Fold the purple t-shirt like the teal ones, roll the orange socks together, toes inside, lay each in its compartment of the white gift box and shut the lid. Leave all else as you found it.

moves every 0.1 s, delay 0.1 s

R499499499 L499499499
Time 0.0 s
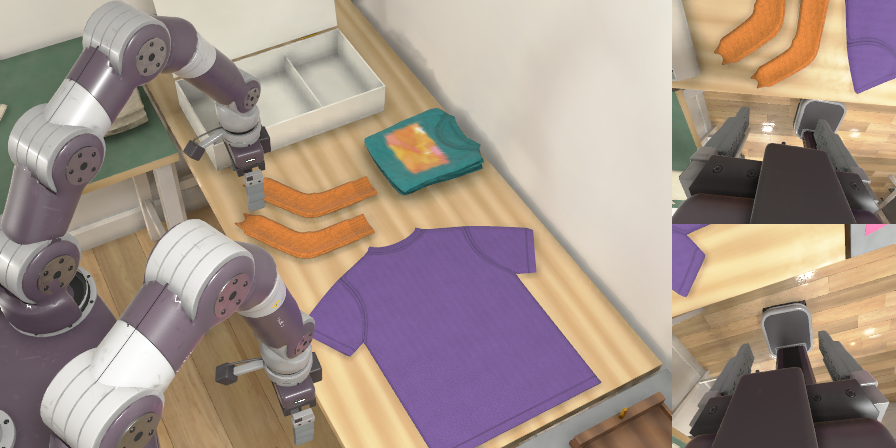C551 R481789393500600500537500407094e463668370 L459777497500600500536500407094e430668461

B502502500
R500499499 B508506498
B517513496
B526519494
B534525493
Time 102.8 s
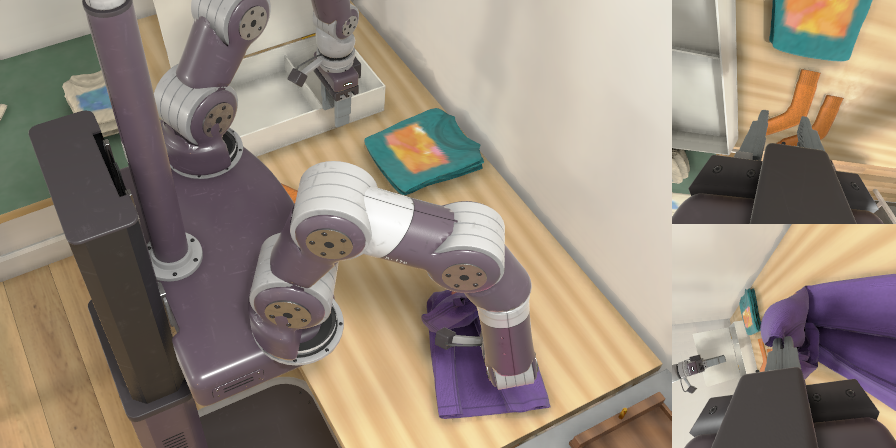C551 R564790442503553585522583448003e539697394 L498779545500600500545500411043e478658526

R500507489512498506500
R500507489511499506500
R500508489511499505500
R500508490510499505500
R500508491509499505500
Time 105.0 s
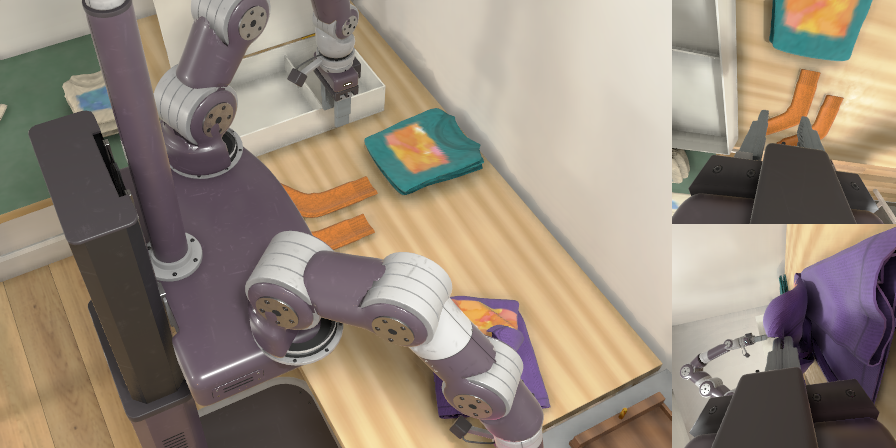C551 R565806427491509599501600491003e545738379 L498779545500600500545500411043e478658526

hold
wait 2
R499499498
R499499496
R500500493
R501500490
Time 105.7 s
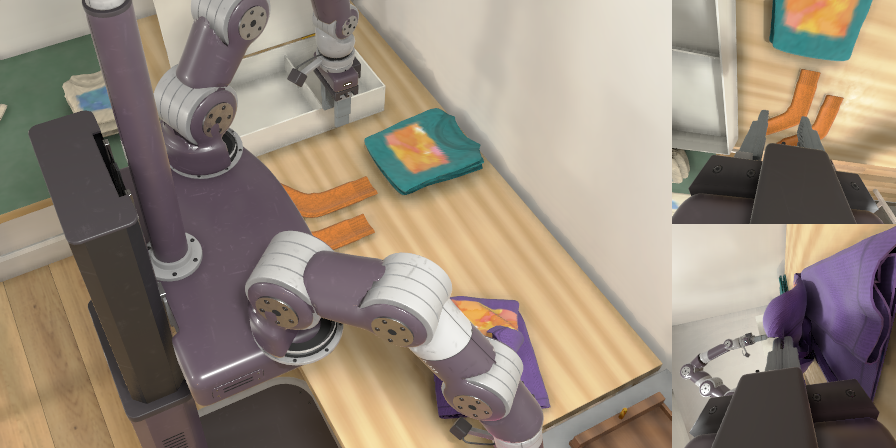C551 R565806426491509599501600491003e545738378 L498779545500600500545500411043e478658526

R501500489
R501500489
R500500492
R500500495500500500511
R500499497
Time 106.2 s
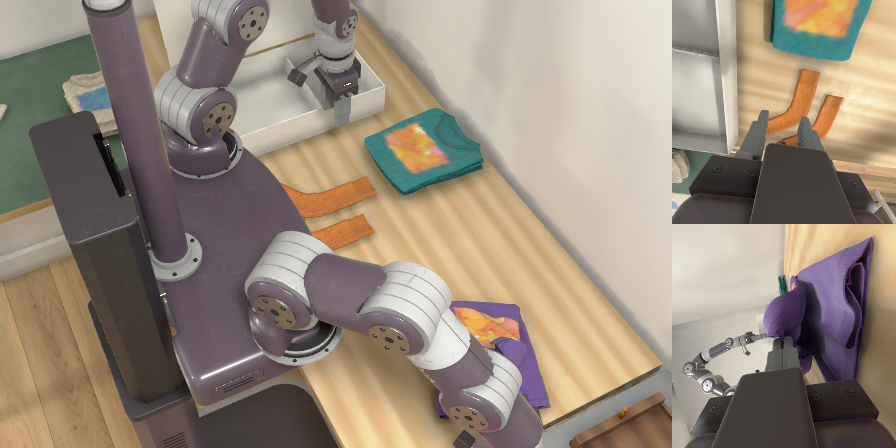C551 R566806421491509599501600491003e545739375 L498779545500600500545500411043e478658526

hold
hold
R499499501500500500506
hold
R499499500500500500506
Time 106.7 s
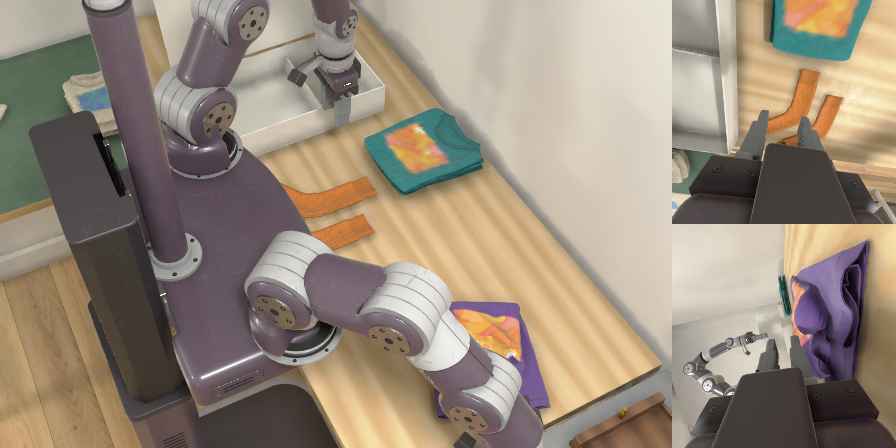C551 R566806421491509599500600491020e545740375 L498779545500600500545500411043e478658526

hold
R499498500500500499506
hold
hold
R499499496
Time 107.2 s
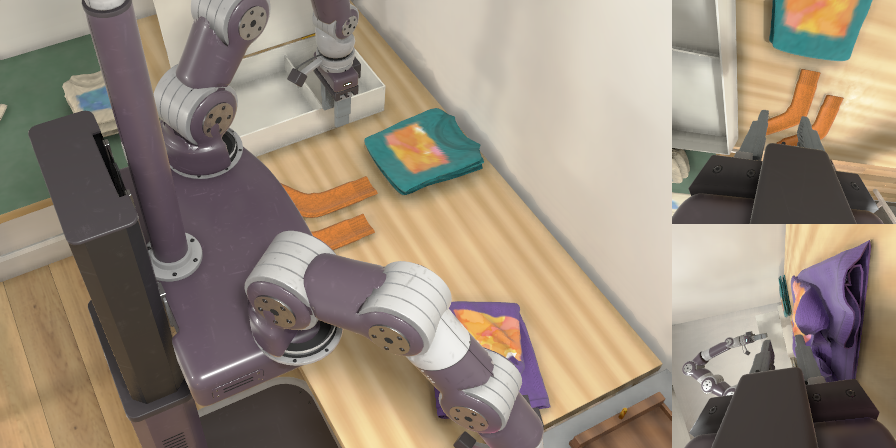C551 R566806421491509599501600491032e545739375 L498779545500600500545500411043e478658526

R500498491499500500500
R500497485498500500500
R501496480497500500500
R501495477497500500500
R501494478497500499500
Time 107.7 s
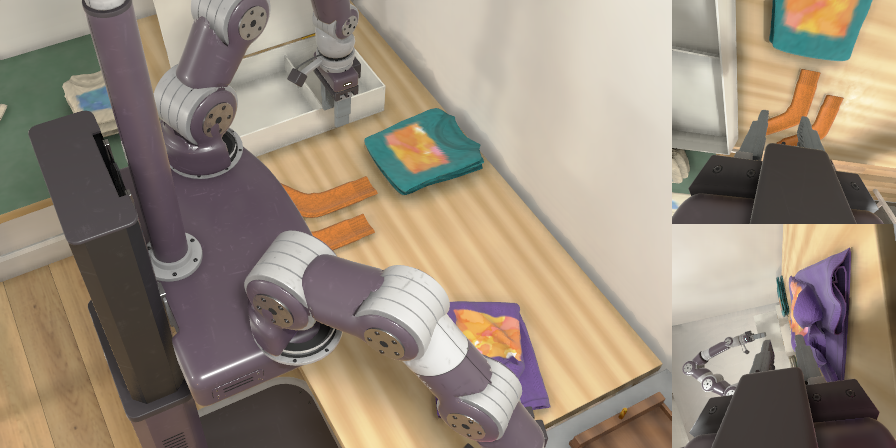C551 R567805414491512599501599488032e544738372 L498779545500600500545500411043e478658526

R501494481496499499500e496494491
R501494485495499500500e496492495 Le501500500
R500493490495500499500
R499491493494500498500
R498487494493500497500
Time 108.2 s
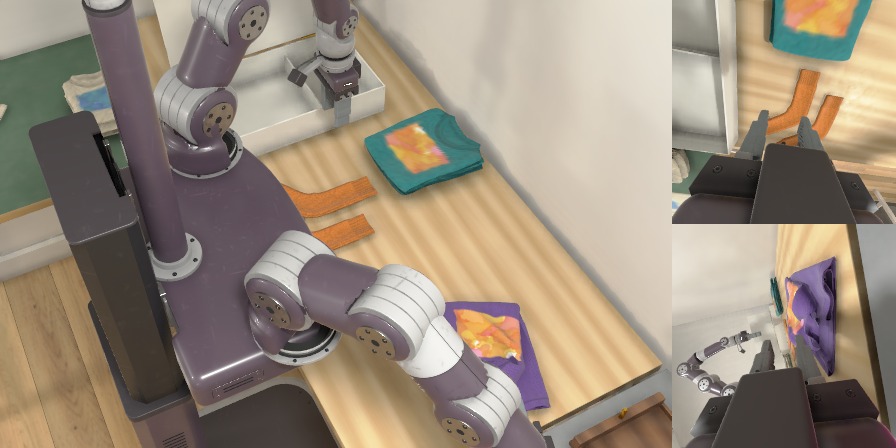C551 R568802405492520598502598480032e542734367 L498779545500600500545500411043e479658526

R498485495492500496500
R499483496490500494500
R499481496489500493500
R499480496489500493500
R499480496489500494500
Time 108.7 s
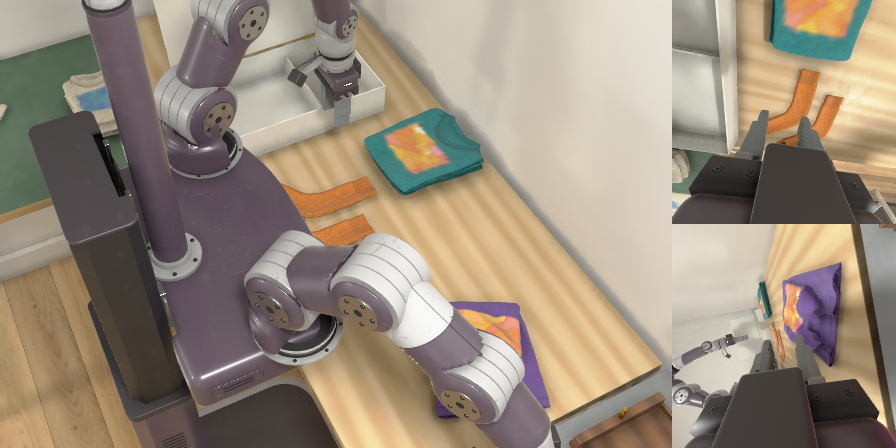C551 R568794403495537593511592464032e540716368 L498779545500600500545500411043e479658526

R499481497490501494500
R499482498491501493500
R499484498492501494500
R499486498493501495500
R499490499495500497500
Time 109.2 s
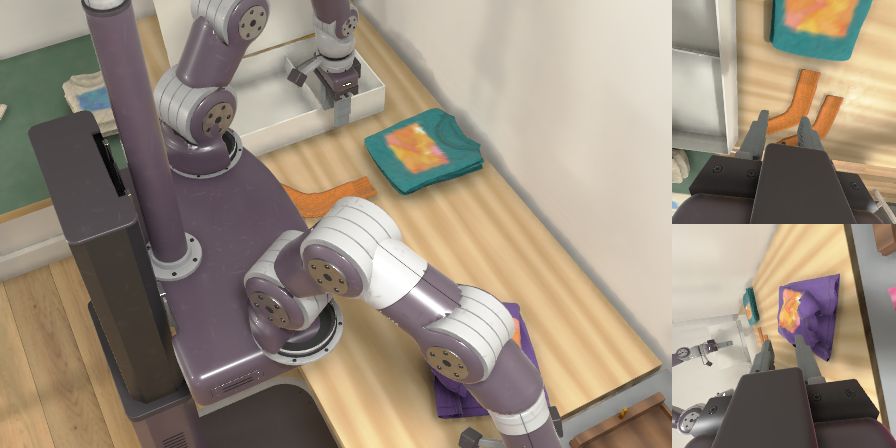C551 R567785401503553585520583448032e535698371 L498779545500600500545500411043e479658526

R499493499497500498500
hold
hold
hold
R499499501499500499500
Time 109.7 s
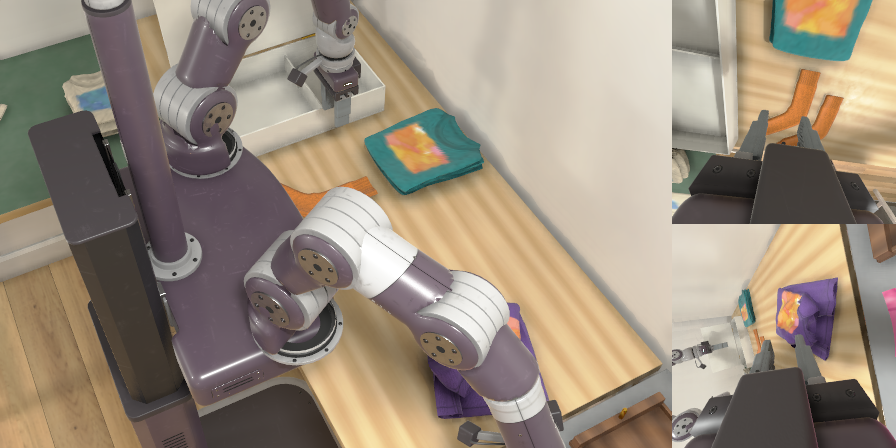C551 R568783401505556583522580444032e532694373 L498779545500600500545500411043e479658526

R499499503497500498500
R499499505495501496500
R500499506493502495500
R501499507491503494500
R501500509490503493500
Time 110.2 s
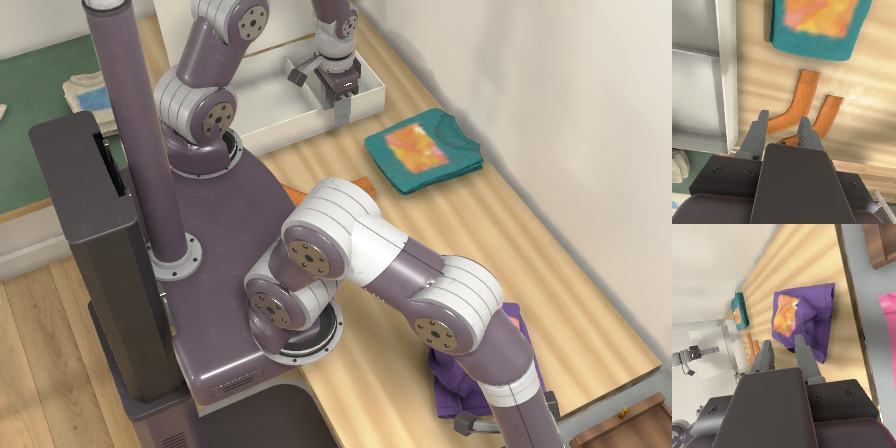C551 R568783403510562578526574437032e531690376 L498779545500600500545500411043e479658526

R500500510489504492500
R500500510488504492500
R500499510487505492500e482484523
R500499511487505492500e480486524
R500500511487505493500e481487523
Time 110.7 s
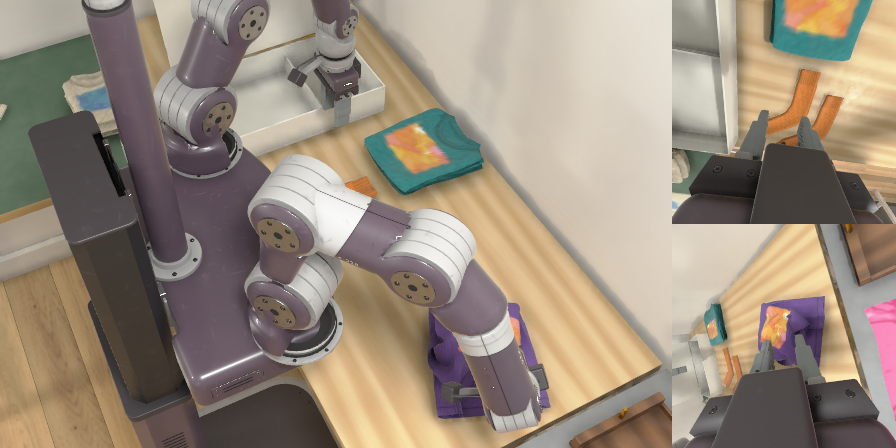C551 R569784409527576559529552420032e521680388 L498779545500600500545500411043e478658526

R499500510488505494497e485489520
R499500509489506496500e490488518 Le501499500
R498501508489505497500e491490516
R498501507489505498500e493491516 Le500500499
R498501507490505499500e494493515
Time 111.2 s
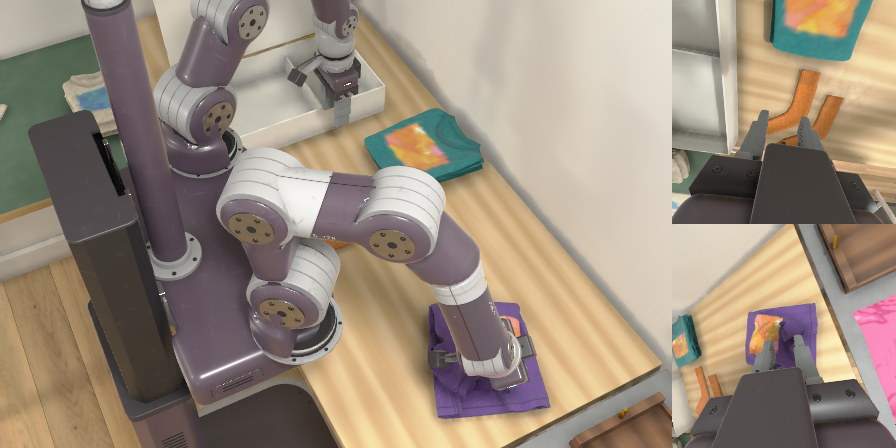C551 R569784414538584539524531408029e515675398 L498779545500600500545500411043e479658526

R498502507490505501500e495495515
R497502507489505501497e497495515 Le500500499
R497502507489505501500e498495515
R497503507490504502500
R497503507491503503500
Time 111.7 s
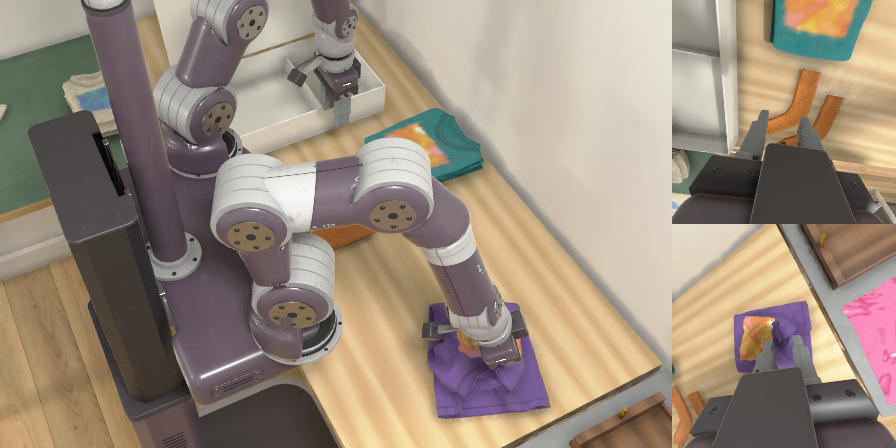C551 R568786418539590520516515402026e514673404 L498779545500600500545500411043e479658526

R497503506492503503500
R498503505493503503500
R498503505495502503497
R497503505497501504500
R497503505498500506500
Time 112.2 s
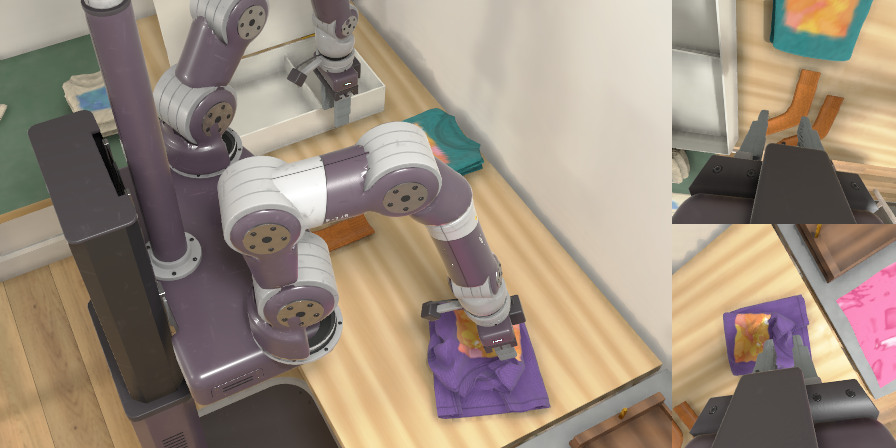C551 R567788421533594506510503401023e517672411 L498779545500600500545500411043e479658526

R496504505498500507500
R496505504498500507500
R495504504499500508500
R495504504499500509500
R495504504499500509497
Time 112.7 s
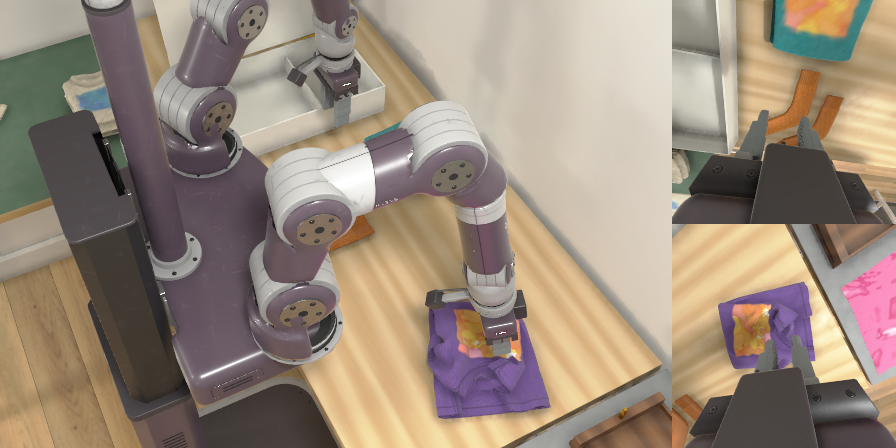C551 R565790424519598503510501400023e532668416 L498779545500600500545500411043e479658526

R496505503499501508500
R497503501
R499501500500500501500
hold
hold
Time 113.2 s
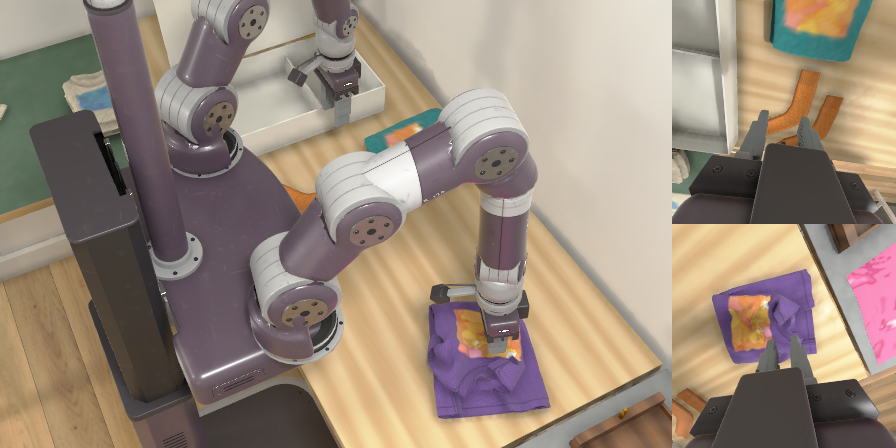C551 R564792425512599502509501400020e540668419 L498779545500600500545500411043e478658526

Re497501500
Re498501500
R499499500e498500501
Re490503498
Re498500500
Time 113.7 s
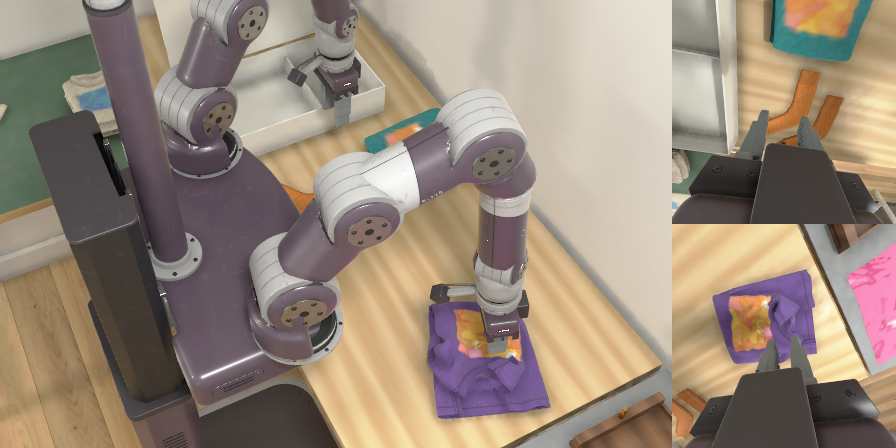C551 R564792425512599502509501400020e540668419 L498779545500600500545500411043e478658526

R498500500499500502500e486506497 Le499501500
R497502501499500504500
R495502503500500505500
R497501502500500504500
hold
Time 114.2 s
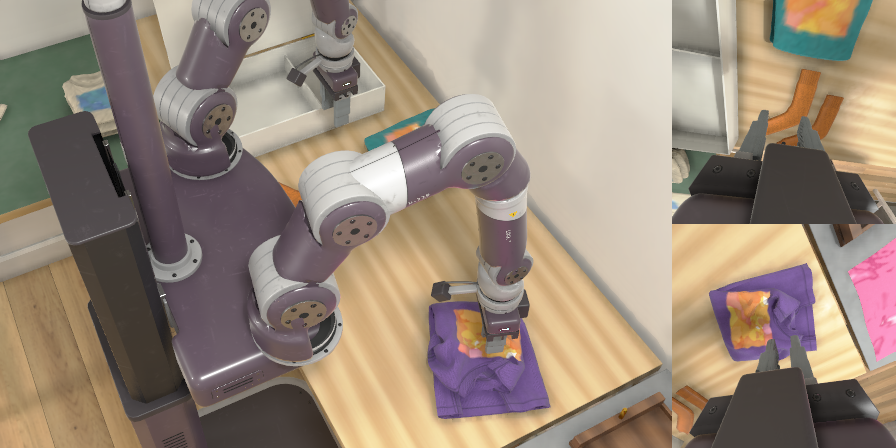C551 R563793425507600500509500400020e537670419 L498779545500600500545500411043e478658525

R499500500500500501500
hold
hold
hold
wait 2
R500500498
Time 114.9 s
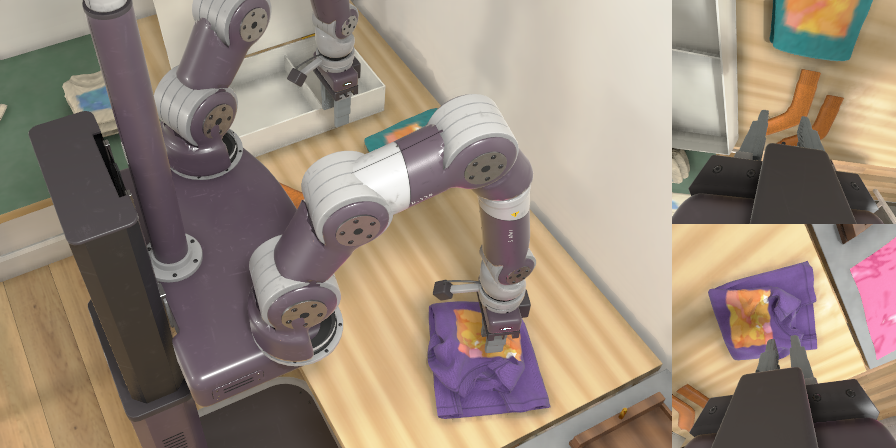C551 R563793426505600500509500400020e538670419 L498779545500600500545500411043e478658525

hold
hold
hold
R499499499500499500500 L500500498500501500500
R499499499500498500500 L502500496500502499503
R499499498500497499500 L505500493501504499500
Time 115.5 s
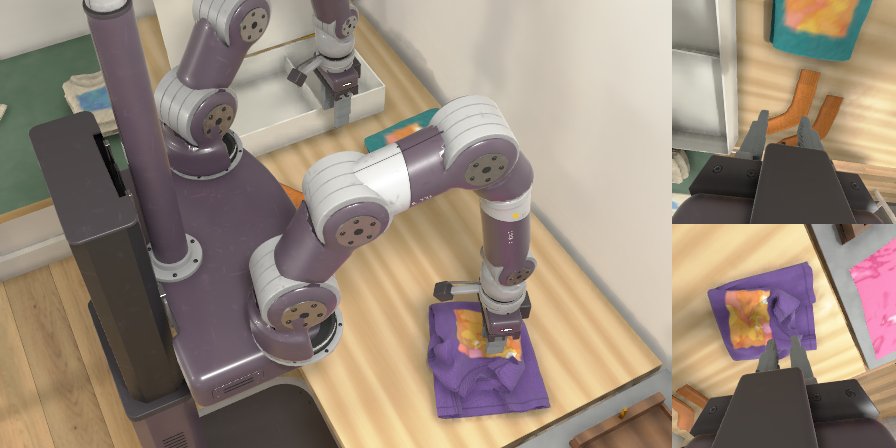C551 R563793425505600500509500400020e538670419 L498779545500600500544500410043e478658525

R499500498499495499500 L507500490501506498500
R498501497499494499500 L509501486501508498500
R498501497499492499497 L511502484501510497500
R498501497499491499497 L513502481501511497500
R498501496499490499500 L515502479501512496504
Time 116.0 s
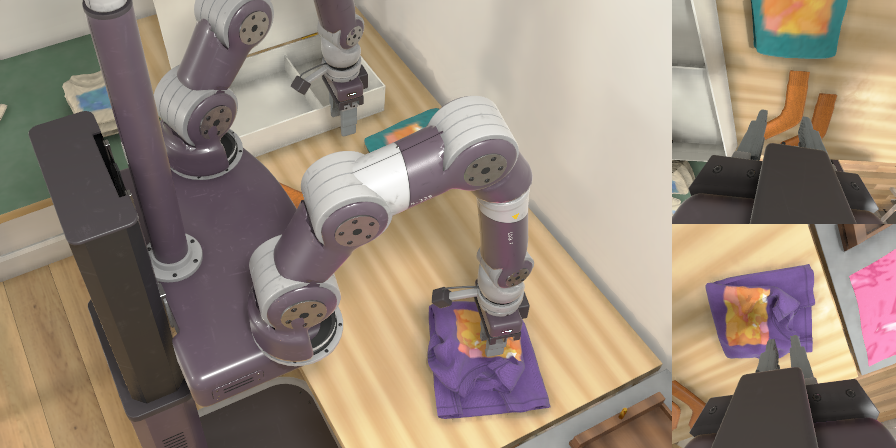C551 R562793424507600500519498402017e538670419 L503780539503600502533500406046e481658522

R498501496499489499500 L517503478501514496500
R498501496498489498500 L518503476500515496500
R498501496498488498500 L519503474500516495500
R497501496499487498500 L519504473500516494503
R497502495499486498500 L520504473500517494500
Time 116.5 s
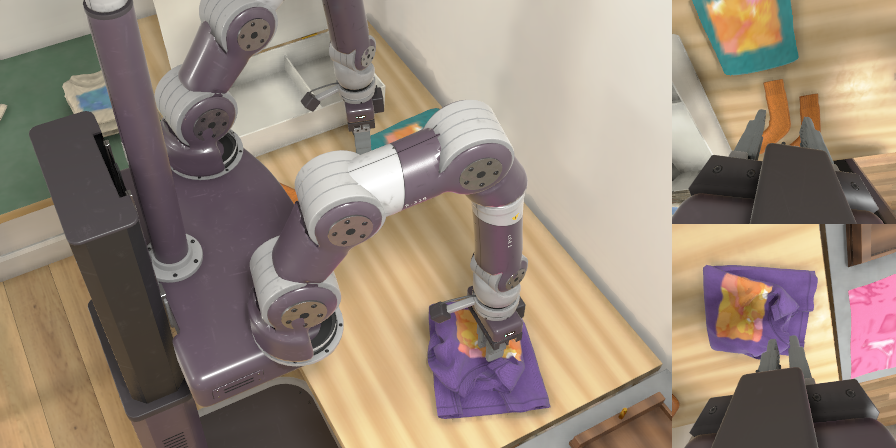C551 R562795423509600498538495408017e536671418 L512782527510599501508500400050e487659516

R498502495499487498497 L521503473499517495500
R498502496499487497497 L522503472498517495500
R498502497499486497500 L522504472498518494504
R498501497499486497500 L521504472498518494500
R497501497499486498500 L521504473498517495500
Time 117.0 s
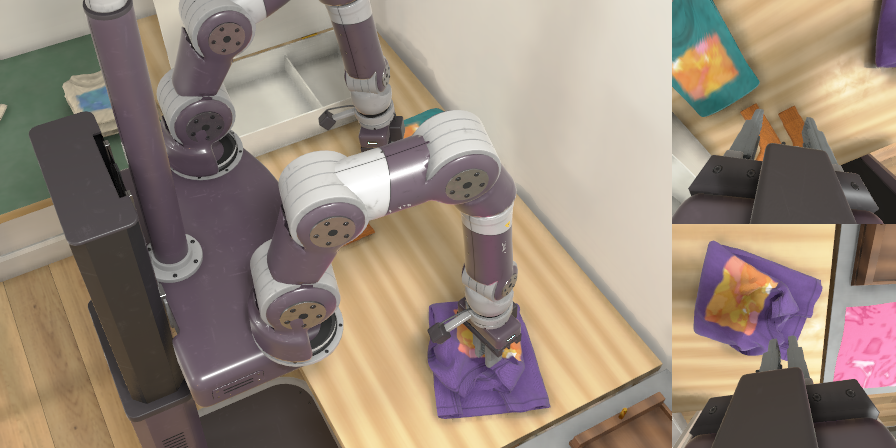C551 R561796420514599500560491421014e532673416 L523785513519598496476500403057e488665506

R498502497499487498500 L521504474498516495500
R499503498499488497500 L520504475497515495503
R499502498500488497500 L518504476497515495500
R498501499500488497500 L516504478497514496500
R498502500500489498500 L515504479497514496500
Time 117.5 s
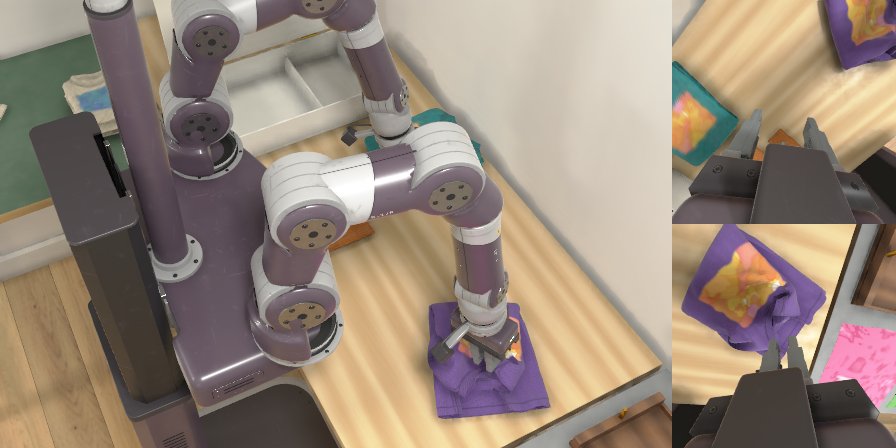C551 R561798419518598502577487437014e528675413 L534789499524596486449500414060e489671500

R498503501500489498500 L515505480497514496500
R497504502501488497500 L516505481497514496500
R498504503501488497500 L516505480496514496504
R497504503501487497500 L516505479496515496500
R497504504501487497500 L516506479496515497500
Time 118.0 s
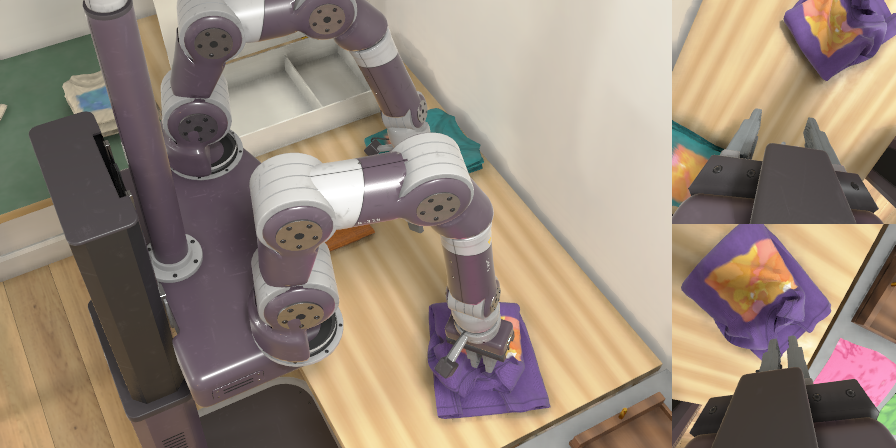C551 R560800420522597507588484455014e525678411 L542792488525594475429500430064e493678497

R497505505502487497500 L517506480495516497500
R497505506502487497500 L517507480495516496500
R496505506502487497500 L516507480495515497500
R496505505502488497500 L515507480495515497503
R497505505503488497500 L515507481496515497500
